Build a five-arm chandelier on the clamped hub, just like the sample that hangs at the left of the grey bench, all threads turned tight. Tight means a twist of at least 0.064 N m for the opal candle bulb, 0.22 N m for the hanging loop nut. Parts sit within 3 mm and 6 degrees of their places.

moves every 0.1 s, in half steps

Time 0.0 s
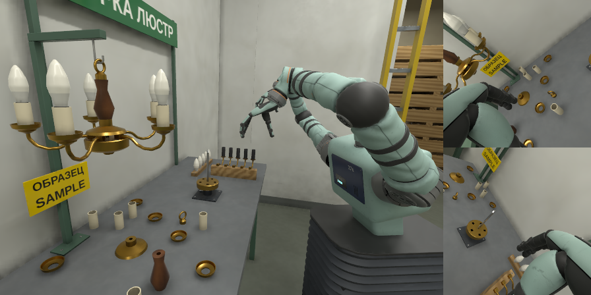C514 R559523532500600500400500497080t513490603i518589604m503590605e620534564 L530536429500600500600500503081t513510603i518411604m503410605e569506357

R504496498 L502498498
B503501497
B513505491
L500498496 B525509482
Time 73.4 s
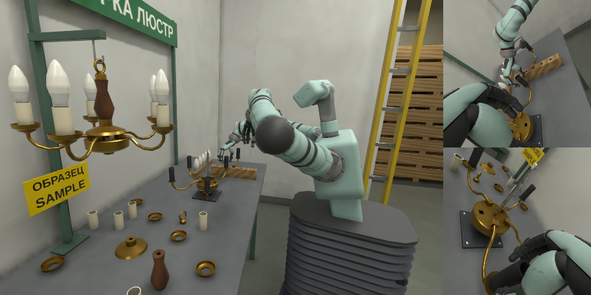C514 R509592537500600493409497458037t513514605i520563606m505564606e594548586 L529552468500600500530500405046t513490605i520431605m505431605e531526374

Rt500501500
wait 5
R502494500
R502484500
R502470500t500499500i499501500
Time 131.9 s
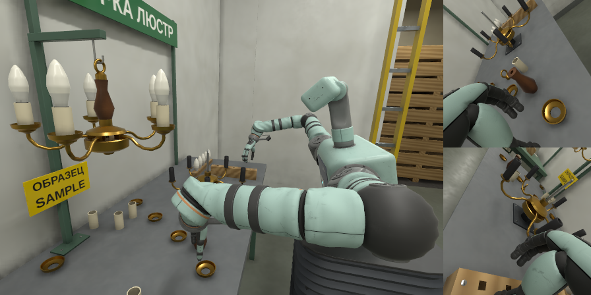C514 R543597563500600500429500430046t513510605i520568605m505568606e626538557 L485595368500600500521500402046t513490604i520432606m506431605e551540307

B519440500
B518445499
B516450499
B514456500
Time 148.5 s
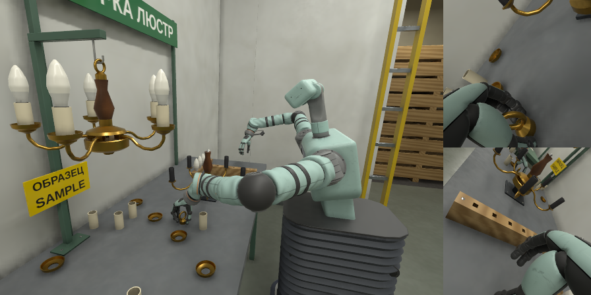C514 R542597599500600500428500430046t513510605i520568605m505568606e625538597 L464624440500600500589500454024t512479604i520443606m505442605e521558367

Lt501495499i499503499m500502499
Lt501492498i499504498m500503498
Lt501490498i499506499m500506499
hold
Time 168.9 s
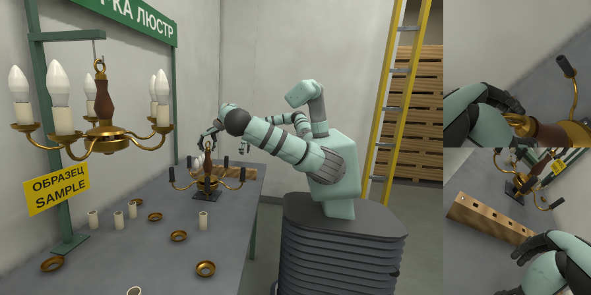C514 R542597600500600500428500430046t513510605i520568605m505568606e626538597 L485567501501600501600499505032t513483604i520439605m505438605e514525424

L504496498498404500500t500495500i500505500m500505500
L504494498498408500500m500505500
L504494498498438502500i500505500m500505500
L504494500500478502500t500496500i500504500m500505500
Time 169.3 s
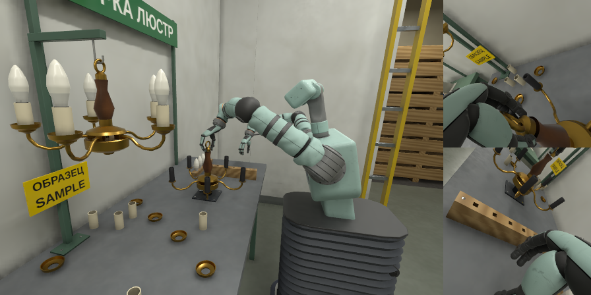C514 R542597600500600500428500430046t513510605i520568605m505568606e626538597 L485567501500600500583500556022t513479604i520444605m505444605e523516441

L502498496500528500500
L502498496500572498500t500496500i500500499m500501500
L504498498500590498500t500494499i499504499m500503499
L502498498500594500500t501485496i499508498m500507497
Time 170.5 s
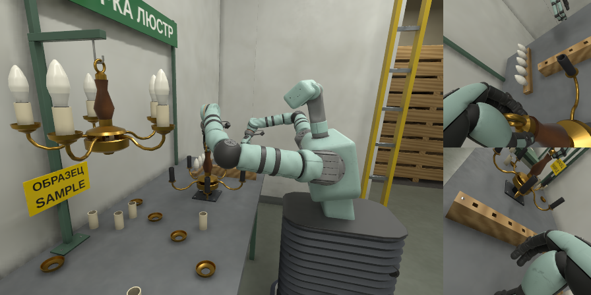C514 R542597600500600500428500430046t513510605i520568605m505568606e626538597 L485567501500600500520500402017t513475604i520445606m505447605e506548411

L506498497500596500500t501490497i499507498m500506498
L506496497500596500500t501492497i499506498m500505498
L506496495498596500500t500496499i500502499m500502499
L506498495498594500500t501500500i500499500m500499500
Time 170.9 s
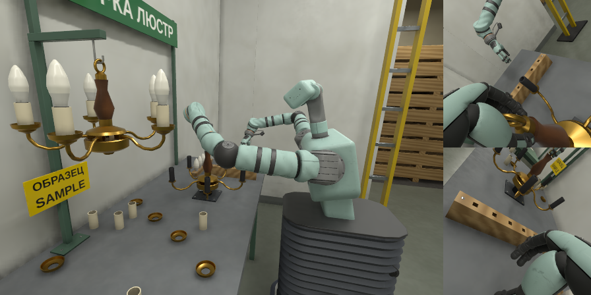C514 R542597600500600500428500430046t513510605i520568605m505568606e626538597 L485567501500600500450500414019t512477604i520444605m505446605e506551423

L506496495500564500500t500501500i500499500m500499500
Lt500501500i500498500m500499500
L504498496498504502500t500501500i500497500m500498500
Lt500503500i500495500m500495500
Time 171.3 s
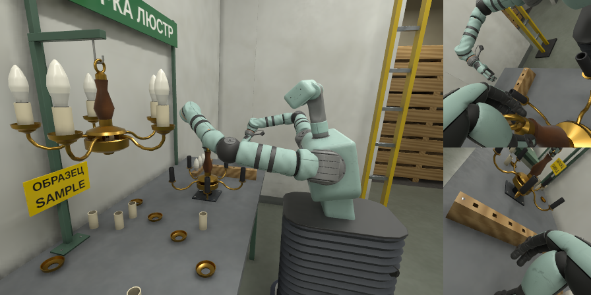C514 R542597599500600500428500430046t513510605i520568605m505568606e626538597 L485567501500600501434501425024t513479604i520442605m505443606e508550431

Lt500506500i500495500m500493499
Lt500504500i500497500
L502498498498472500500m500498500
L502496496498432500500
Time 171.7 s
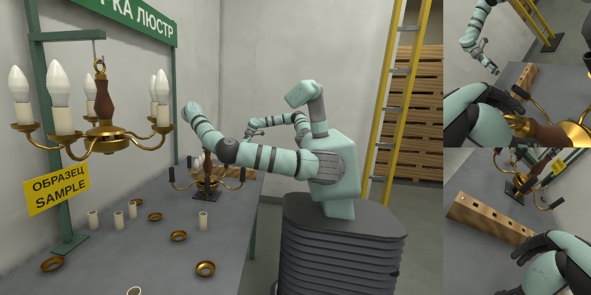C514 R542597600500600500428500430046t513510605i520568605m505568606e626538597 L485567501500600499447499416033t512483604i520438605m505437605e507550428

L501496494500410500500
L501496494502404500500
L504496498502406502500
L504498500502406502500
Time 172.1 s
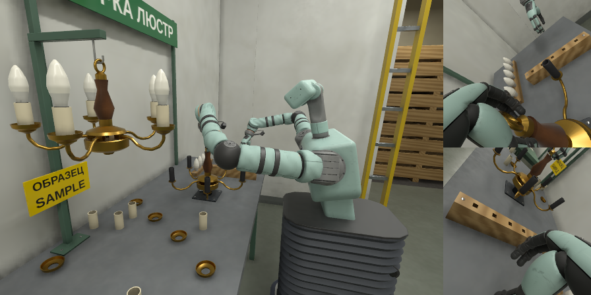C514 R542597599500600500428500430046t513510605i520568605m505568606e626538597 L485567501500600499515499401032t512483604i520438605m505438605e506549413

L502496500502406500500e506466479
L502496498502406500500
L502496496502404500500
L504498496500404500500
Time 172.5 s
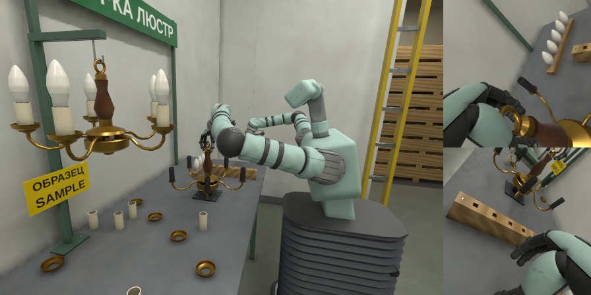C514 R542597600500600500428500430046t513510605i520568605m505568606e626538597 L485567501501600500577499436032t512483604i520438605m505438605e508539411

L504496498500406500500
L502494500500406500500
L502496500500404500500
L502496498498404502500t500499500i500502500m500502500
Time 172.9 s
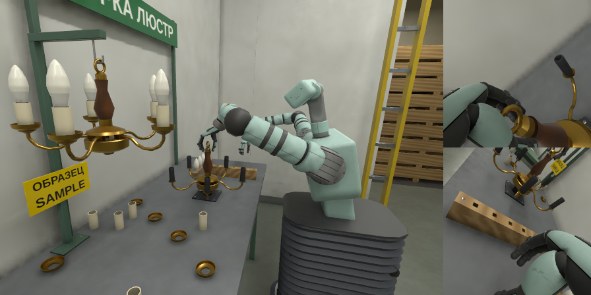C514 R542597600500600500428500430046t513510605i520568605m505568606e626538597 L485567501501600500600499503032t513483604i520438605m505438605e514524424

L502496498498404502500t500495500i500505500m500505500
L504496498500406500500i500505500m500505500
L504494498500434500500t500495500i500506500m500505500
Lt500499500i500505500m500505500
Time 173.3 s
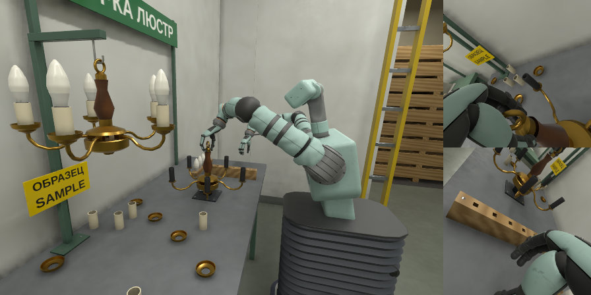C514 R542597600500600500428500430046t513510605i520568605m505568606e626538597 L485567501500600500583500556022t513479604i520444606m505444606e523516440

L502496496500524500500t500496499i500503499m500503499
L502498496500566500500t501488497i499505498m500505498
L504498496500588500500t502482494i499507497m500507496e447548421
L504498496500596500500t501481494i499508498m500507497
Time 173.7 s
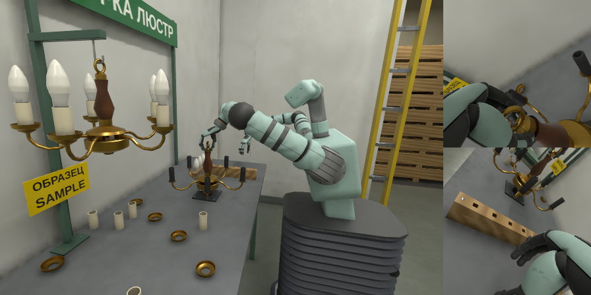C514 R542597599500600500428500430046t513510605i520568605m505568606e626538597 L486567501500600499600500509017t514475604i520444605m505447604e517520430

L502498498502596500500t501481494i498511497m500507497
L502496500502596498500m500507497
L502498500500596498500t501480493i498513496m500509497
L504498500500594500500
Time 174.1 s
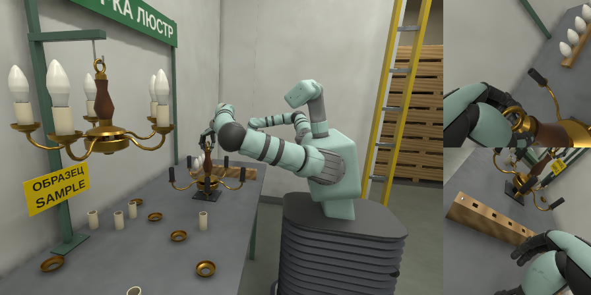C514 R542597599500600500428500430046t513510605i520568605m505568606e626538597 L485567501500600499580499440017t513475604i520445605m505446605e509535415

L504498498502594500500
L504498498502596500500
L504498498500596500500
L504498498500594500500t502482494
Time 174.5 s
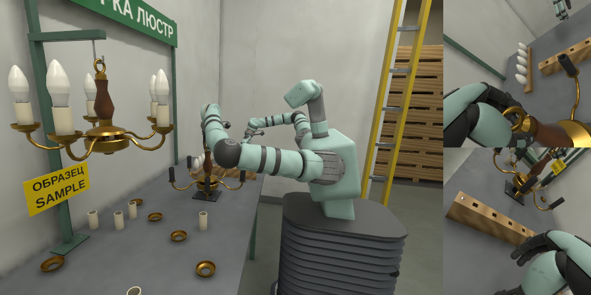C514 R542597600500600500428500430046t513510605i520568605m505568606e626538597 L485567501500600500521500402017t512475604i520445605m505446605e506547411

L506498497500594500500
L506498497500596500500t502485495i499510497m500508497
L506498497498596500500t501493498i499505499m500504499
L506496497498594500500t501500500i500499500m500499500
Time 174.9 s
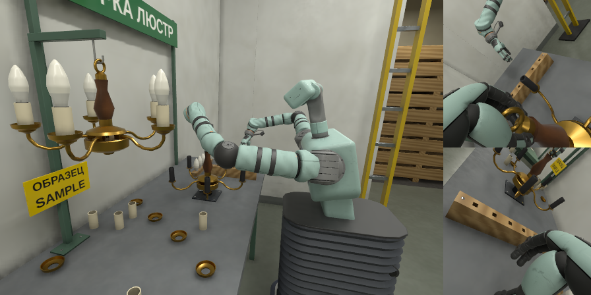C514 R542597600500600500428500430046t513510605i520568605m505568606e626538597 L485567501500600500451500413018t511476604i520445605m505446605e506551422

L506496495500568500500t501501500
L506498495t500501500i500498500m500498500
L504498496498476502500t500501500i500497500m500498500
L502498496496432502500t500502500i500496500m500496500
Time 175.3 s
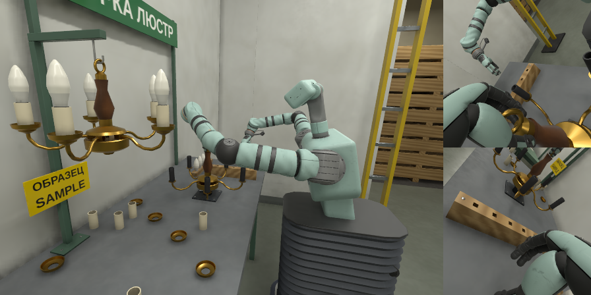C514 R542597600500600500428500430046t513510605i520568605m505568606e626538597 L485567501500600500447500415024t512479604i520442605m505443605e507550428

L502498496498412500500t501504500i500496500m500494500
L502498496500406500500t501504500
L502496498502404502500i500498500
L502496498502404502500
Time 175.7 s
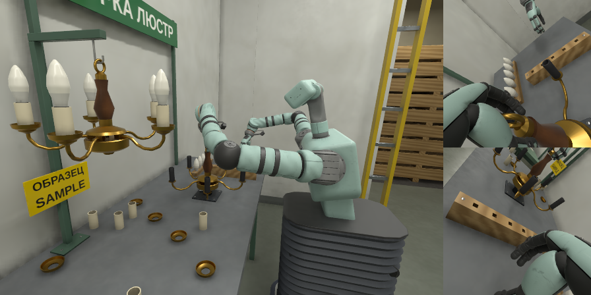C514 R542597599500600500428500430046t513510605i520568605m505568606e626538597 L485567501500600499515499401032t512483604i520439605m505438605e506549413

L502496498502404500500
L502496498500406500500
L502496498500406500500e512448515
L504496498502406500500
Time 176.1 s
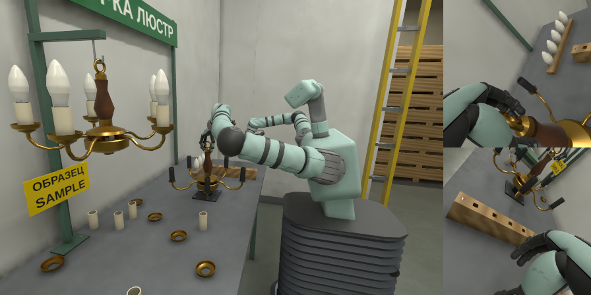C514 R542597600500600500428500430046t513510605i520568605m505568606e626538597 L485567501501600500577499436032t513483604i520438605m505438605e508538411

L504496498500406500500
L502496498500404500500
L502496498498404502500
L502496498498406502500t500499500i500501500m500501500
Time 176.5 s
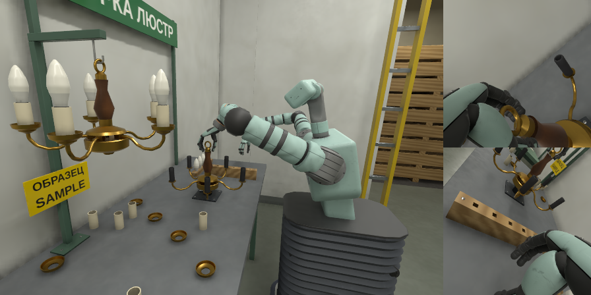C514 R542597600500600500428500430046t513510605i520568605m505568606e626538597 L485567501501600500600499503032t513483604i520438605m505438605e514524424

L502496498498404500500t500495500i500505500m500505500
L502496498498406500500
L504494498500434502500t500496500i500505500m500505500
L504494498500472502500t500501500i500505500m500505500
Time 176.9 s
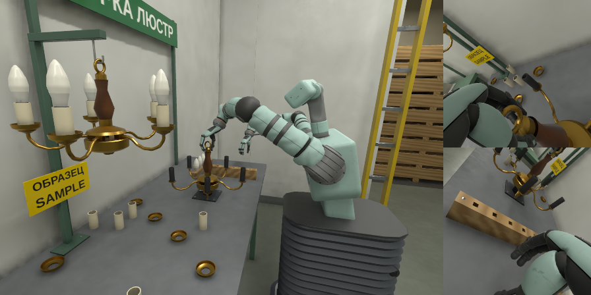C514 R542597600500600500428500430046t513510605i520568605m505568606e626538597 L485567501500600500583500556023t513479604i520443605m505443605e523516440

Lt500496499i500502499m500502499
Lt501488497i499505498m500505497
Lm500504498
Lt501491498i499504499m500503499
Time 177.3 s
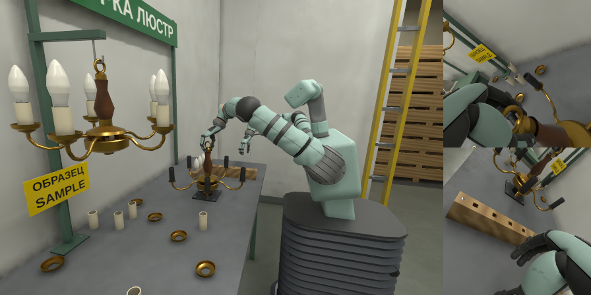C514 R542597600500600500428500430046t513510605i520568605m505568606e626538597 L485567501500600500583500556019t513477604i520445605m505445604e524515441

L502496496500512500500t501488497i499506499m500504499
L502496496500548498500t501487496i499507498m500506498
L502496496500580498500
L502496496502592500500t500485495i499509497m500508497
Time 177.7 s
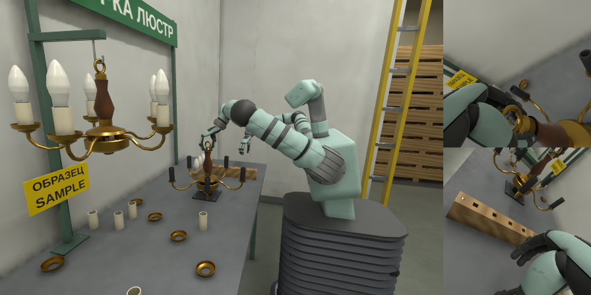C514 R542597600500600500428500430046t513510605i520568605m505568606e626538597 L485567501500600499598500518018t514476604i520445605m505446604e519518432

L502496496502596500500t500482495i499510498m500509497e449566419
L504496498500596500500t500480493i499511497m500510496
L504496498500596500500
L504496498502596498500
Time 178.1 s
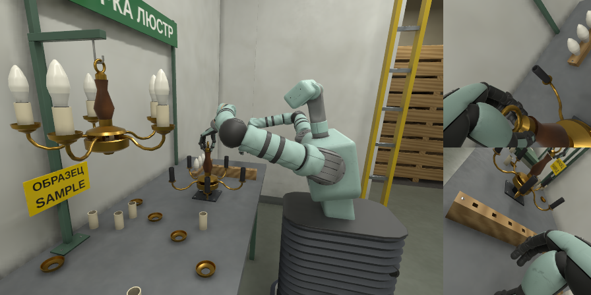C514 R542597600500600500428500430046t513510605i520568605m505568606e626538597 L485567501500600499585500448017t514475604i521446605m505445605e510532416

L504496498502594498500t499481493
L504496496502594500500
L504496498502594500500
L502496498500596498500
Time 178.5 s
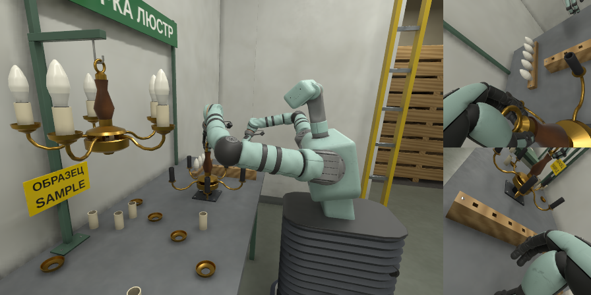C514 R542597600500600500428500430046t513510605i520568605m505568606e626538597 L485567501500600499530499405017t513475604i521446605m505445605e507545410

L502496496500596498500
L504496498500596500500t501482494i498509497
L504496498500594500500t500488496i498506498m500507497
L504496496500594500500t500497500i500501500m500502500
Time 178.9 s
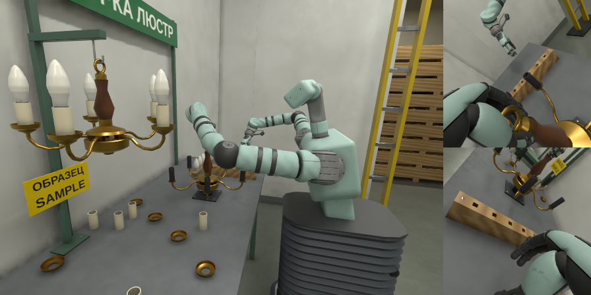C514 R542597600500600500428500430046t513510605i520568605m505568606e626538597 L485567501501600499459500409018t513475604i520446605m505445605e506551420

L504496498502584502500t500501500i500499500m500499500
L504496498502548502500t500501500i501499500m500499500
L504496496498502500500t499501500i500498500m500498500
L502498496496452500500t499501499i500497500m500497500
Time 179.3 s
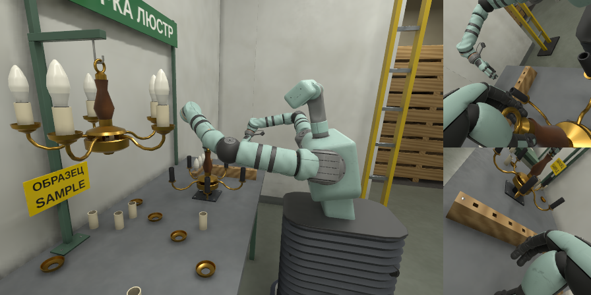C514 R542597600500600500428500430046t513510605i520568605m505568606e626538597 L486567501500600500440500420022t513479604i521444605m505443605e508550429

L502498496498418500500t499504500i500495500m500495500
L502496496500406502500t500505500i500495500
L502496498502404502500t500504500i499497500
L504496498502404500500t500502500i499498500
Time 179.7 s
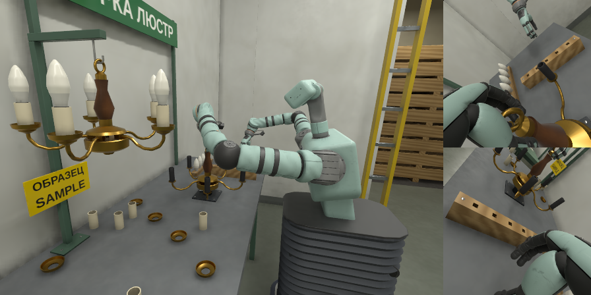C514 R542597599500600500428500430046t513510605i520568605m505568606e626538597 L485567501500600499506499400031t513483604i520439605m505439605e506550414

L504496498502404500500
L502498498502406502500
L502496498502406502500e509452511
L502496498500406500500
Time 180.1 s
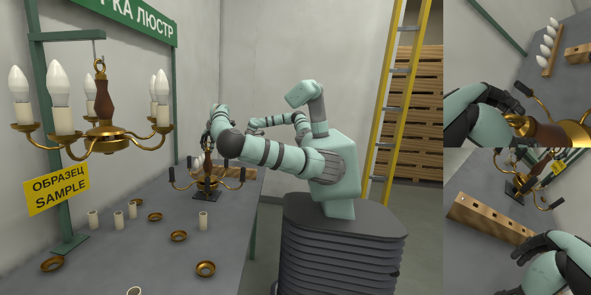C514 R542597600500600500428500430046t513510605i520568605m505568606e626538597 L485567501500600499571499429032t513483604i520438605m505438605e508539411

L502496498500406500500
L502496498500406500500
L502496498500404500500
L504496498500404502500
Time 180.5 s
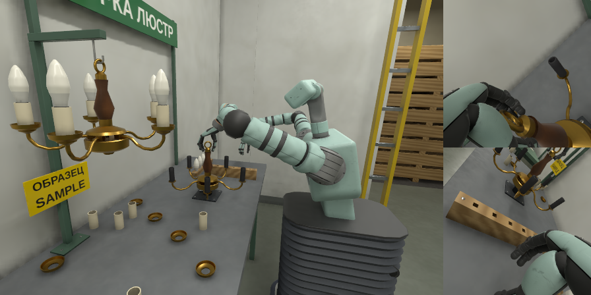C514 R542597600500600500428500430046t513510605i520568605m505568606e626538597 L485567501501600500600499494032t513483604i520438605m505438605e513526422

L504496498498404502500t500496500i500503500m500504500
L502496498498404500500t500495500i500505500m500505500
L502494498498416500500
L504494498500454500500t500496500i500505500m500505500
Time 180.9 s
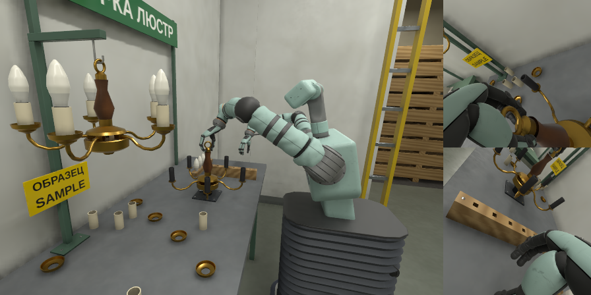C514 R542597600500600500428500430046t513510605i520568605m505568606e626538597 L485567501500600500584500555023t513479604i520443605m505443605e523516440

L504496498500498500500t500497500i500505500m500504500
L502498496500546500500t500497500i500500501
L502498496500580500500t500496499i500502499m500502499
L502498496500594500500t501487497i499507498m500505498
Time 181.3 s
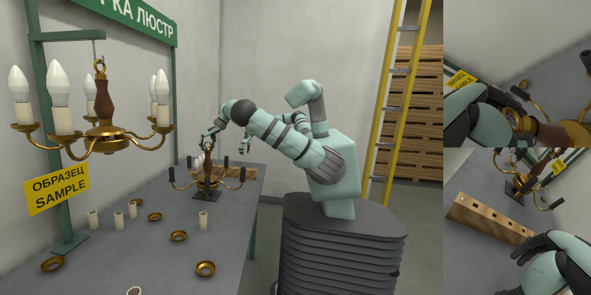C514 R542597599500600500428500430046t513510605i520568605m505568606e626538597 L485567501500600499598500518020t513478604i520444606m505445605e519518432

L502498498500596500500t501479493i498511496m500509496
L502498498502594500500t501478492i498511496m499510496
L502496500502594500500t501479492i498513496m499510496
L502496500500596498500
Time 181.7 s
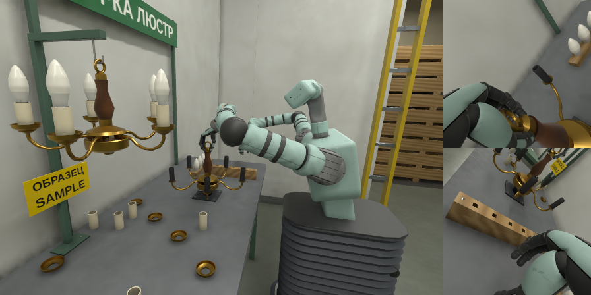C514 R542597599500600500428500430046t513510605i520568605m505568606e626538597 L485567501500600499585500448017t513475604i519445605m504447605e510531416

L504496498500596498500
L504496498502594500500
L504496498502594500500t502482493i499512496e486568497
L504496498500596500500t502483494i499511497m501508497
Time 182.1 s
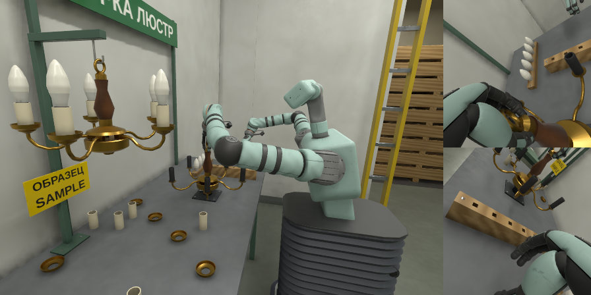C514 R542597600500600500428500430046t513510605i520568605m505568606e626538597 L485567501500600500530500405017t513475604i520445605m504447605e507545410

L506496497500596500500t501484495
L506496497500596500500
L506498497500596500500t501489497i499507498m500506498
L506498497500596500500t501497499i500501499m500501499
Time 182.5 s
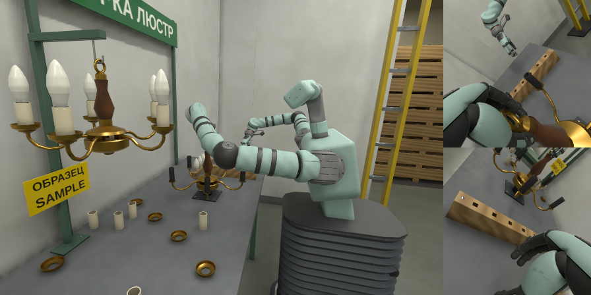C514 R542597600500600500428500430046t513510605i520568605m505568606e626538597 L485567501501600500459501409018t512476604i520445605m505446605e506551420

L506496495500584502500t501500500i500499500m500499500
L506496495498548502500t501501500i500498500m500499500
Lt500501500i500498500m500498500
Lt500501500i500497500m500498500
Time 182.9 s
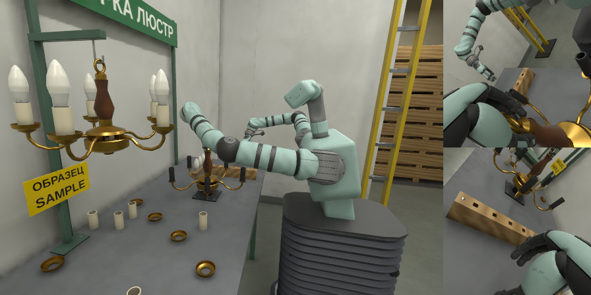C514 R542597600500600500428500430046t513510605i520568605m505568606e626538597 L485567501500600500434501425023t513478604i520443605m505444605e508549430

Lt500505500i500495500m500494500
Lm500494500
L502498498500496502500i500498500
L502498498500464500500m500499500
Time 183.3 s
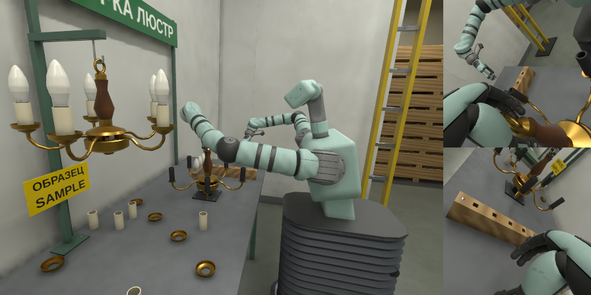C514 R542597600500600500428500430046t513510605i520568605m505568606e626538597 L485567501500600500438500422032t513483604i520438605m505438605e508549430

L502498496500426500500
L501496494500408500500
L504496496502406500500
L504496498502404500500
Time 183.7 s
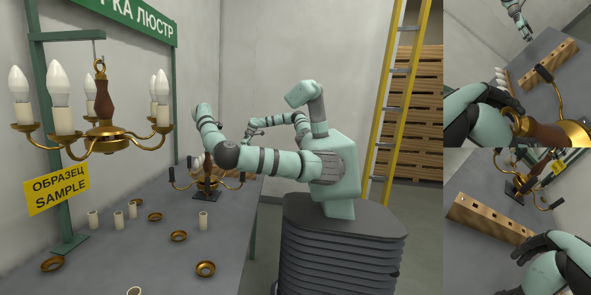C514 R542597599500600500428500430046t513510605i520568605m505568606e626538597 L485567501500600499501499400032t513483604i520439605m505438605e506550415

L504498498502404500500
L502498500502406500500
L502496498500406500500
L504496498500406500500
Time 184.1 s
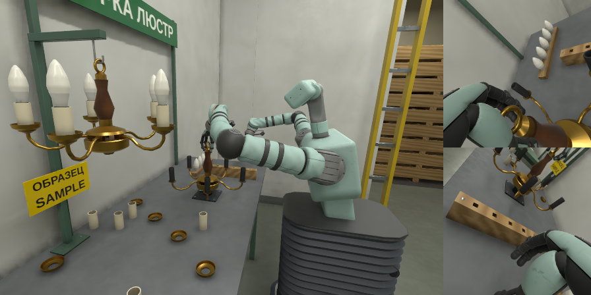C514 R542597600500600500428500430046t513510605i520568605m505568606e626538597 L485567501501600499567499426032t513483604i520439605m505438605e508540410

L502496498500406502500
L502496498500406502500
L502496498500406500500
L502496498500404500500
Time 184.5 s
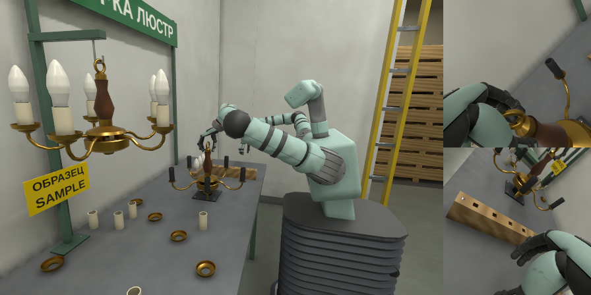C514 R542597600500600500428500430046t513510605i520568605m505568606e626538597 L485568501501600500599499488032t513483604i520439605m505438605e513526420

L504496498500404500500t500498500i500502500m501502500
L504496498498404500500t500495500i500505500m501505500
L502494498498410500500t500495500m500505500
L504494498498442502500t500495500i500505500m500505500
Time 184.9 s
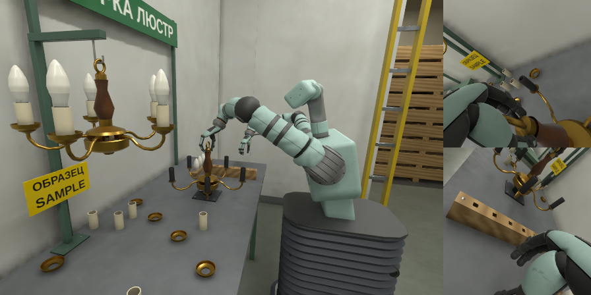C514 R542597600500600500428500430046t513510605i520568605m505568606e626538597 L485567501500600500585500553024t513479604i520443605m505443605e523515439

L504496498500482502500t500499500i500501500m500501500
L502498496500532500500t500494499i500503500m500503499
L502498496500574498500t501487496i499507498m500506497e455530434
L502498496500592498500
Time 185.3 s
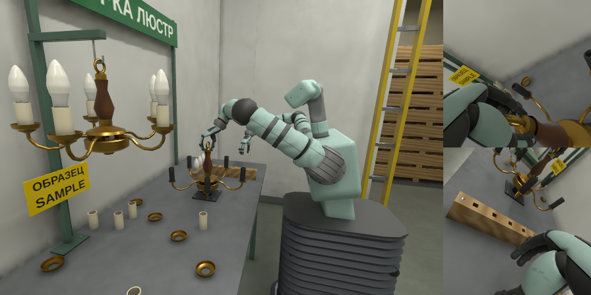C514 R542597600500600500428500430046t513510605i520568605m505568606e626538597 L485567501501600499597499523019t513476604i520445605m506446604e520517434

L502498496500596500500t501486496i499507498m500506498
L502498498502596500500t501485495i499508497m499506498
L502496500502596500500t501483495i499510497m499507498
L502496500502596500500t501481493i499511496m500508497
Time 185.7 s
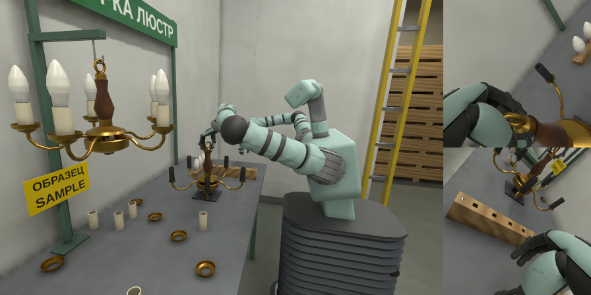C514 R542597599500600500428500430046t513510605i520568605m505568606e626538597 L485567501500600499588500453017t513475604i520445605m505446604e511530417

L504496498500596500500t501483494i499510497m500507497
L504496498500594500500t501487496i499508498m500505498
L504496498502594500500t501485495i498509497m500507497
L504496498502596500500t502483494i498510497m500508497
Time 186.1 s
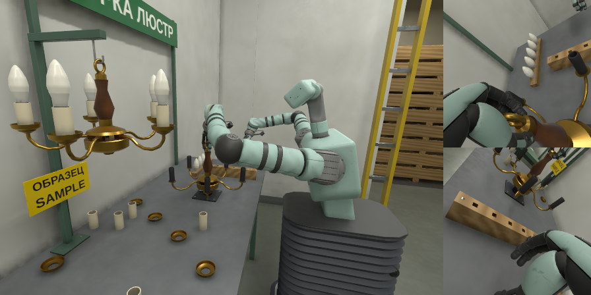C514 R542597600500600500428500430046t513510605i520568605m505568606e626538597 L485567501500600500535500406017t512475604i520444605m505446604e507543410

L504496498500596500500t502482494i498511497
L504496498500594500500
L506498497500594500500t502485495i499509497m500507497
L506496497500596500500t501494498i500503499m500503499
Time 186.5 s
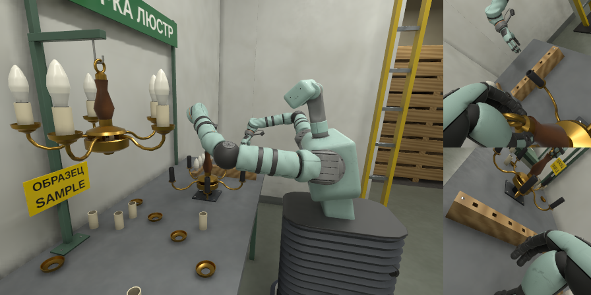C514 R542597600500600500428500430046t513510605i520568605m505568606e626538597 L485568501500600500464500407017t512475604i520445605m505446605e506551418

L506496497498592502500t500501500i500499500m500499500
L506496497498560502500i500498500
L506496495498518502500t500501500i500498500m500498500
L504498496498468502500t500501500i500497500m500497500
